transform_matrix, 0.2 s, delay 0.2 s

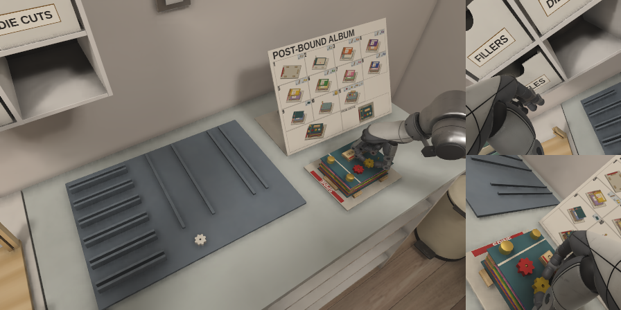R 434 -463 840, -4 0 -100, 97 23 -3, 10, tips 17 32 122, 18 69 123, 7 47 75, -11 45 66. L 673 250 1166, 0 0 -100, -100 0 0, 104, tips 9 10 133, 25 -112 135, 7 -113 135, -11 -113 131. Base. Camera 253 168 1473, 51 -44 -74, -65 -76 0
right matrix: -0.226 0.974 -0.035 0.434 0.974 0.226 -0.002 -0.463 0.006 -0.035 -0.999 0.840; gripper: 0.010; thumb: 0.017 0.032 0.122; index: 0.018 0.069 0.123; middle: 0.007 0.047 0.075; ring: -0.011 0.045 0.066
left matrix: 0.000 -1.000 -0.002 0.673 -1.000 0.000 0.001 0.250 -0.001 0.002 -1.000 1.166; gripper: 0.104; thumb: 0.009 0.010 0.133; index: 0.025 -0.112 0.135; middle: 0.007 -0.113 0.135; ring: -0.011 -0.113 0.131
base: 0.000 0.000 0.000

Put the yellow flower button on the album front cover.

right matrix: -0.225 0.974 -0.035 0.435 0.974 0.225 -0.002 -0.463 0.006 -0.034 -0.999 0.838; gripper: 0.000; thumb: 0.017 0.035 0.121; index: 0.018 0.066 0.123; middle: 0.007 0.047 0.074
left matrix: 0.000 -1.000 -0.001 0.673 -1.000 0.000 0.000 0.250 0.000 0.001 -1.000 1.166
